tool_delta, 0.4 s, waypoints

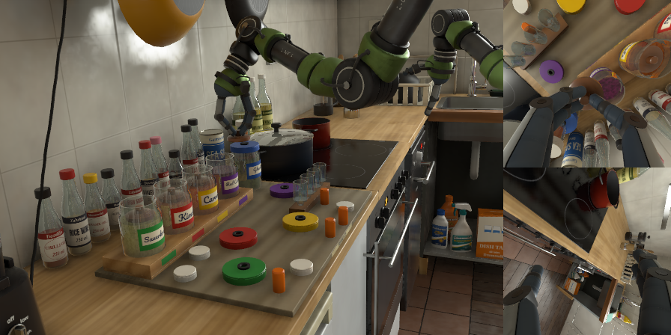R 501 231 1512, -24 65 72, -21 -76 62, 126, tips 0 -75 146, 12 74 147, -12 74 147. L -53 254 1213, 3 100 0, -93 3 -37, 5, tips 0 11 145, 12 -10 146, -12 -12 146. Base. Camera 460, -2 28 96, 100 6 0

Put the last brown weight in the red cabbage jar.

R500500500500500500500i500500500m500500500 L485550523500499498495t500491496i500506497m500509496 B500500500
